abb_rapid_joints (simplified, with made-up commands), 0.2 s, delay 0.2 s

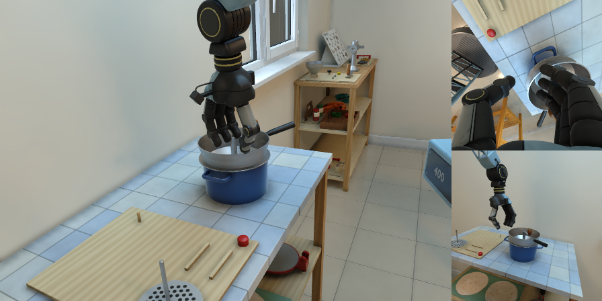R joints -4 24 -34 121 10 36 13, 543 -268 215, -1 -14 -99, 66 -75 10, 46, tips 0 -35 176, 30 34 178, 0 34 178, -30 33 178. Torso joints 589. Camera 462 507 520, 12 -91 -39, -99 -10 -7
MoveAbsJ [-3.6,24.0,-34.3,120.7,10.1,36.4,12.8], v10, fine, tool0;
g_MoveTo 46.2;
Set_thumb [0.0,-35.4,175.8];
Set_index [30.3,33.7,177.8];
Set_middle [0.0,34.0,177.9];
Set_ring [-30.3,33.3,178.1];
Set_torso [589.0];

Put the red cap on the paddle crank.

MoveAbsJ [-4.3,26.9,-28.4,126.8,18.2,29.6,16.0], v300, fine, tool0;
Set_thumb [0.0,-35.5,175.7];
Set_index [30.3,33.4,177.7];
Set_ring [-30.3,33.4,178.0];
